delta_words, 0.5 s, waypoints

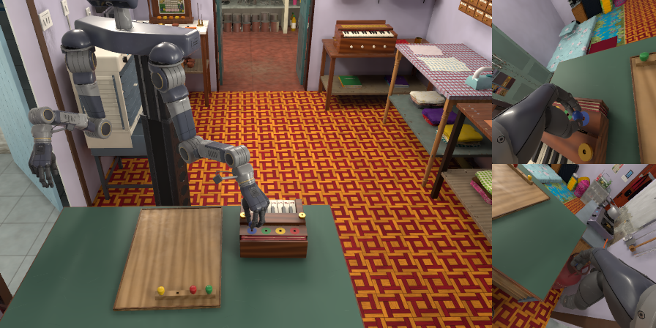R -737 892 1211, 0 100 0, 11 0 -99, 64, tips 15 7 125, 24 86 125, 6 86 125, -10 40 66, -22 39 59. L 20 942 1019, -4 100 -4, -62 1 79, 13, tips 15 -31 124, 25 -59 126, 6 -59 125, -10 -42 56, -22 -41 51. Base. Camera 1890, 0 56 83, 100 0 0

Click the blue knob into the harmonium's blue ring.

R right 0 open 1t500500500i500500500m500500500r500500500l500500500 L down 6 close 13t503484495i498511496m500507497r500500500l501500500 B500500500
